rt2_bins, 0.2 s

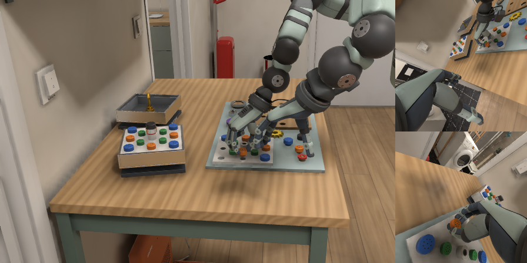R 519 84 49, 0 -1 -100, 92 40 -1, 17, tips 13 25 104, 20 55 105, 5 55 105, -8 35 47. L 415 340 182, 1 0 -100, -90 44 -1, 81, tips 13 10 103, 18 -89 104, 3 -89 105, -11 -90 102. Base. Camera 439 1123 563, 17 -90 -40, -98 -16 -5

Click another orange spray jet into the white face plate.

0 129 128 125 129 127 128 246 128 128 128 128 128 128 128 128 128 128 129 128 128 128 128 128 128 128 0 128 128 128 128 128 128 128 128 128 128 128 128 128 128 128
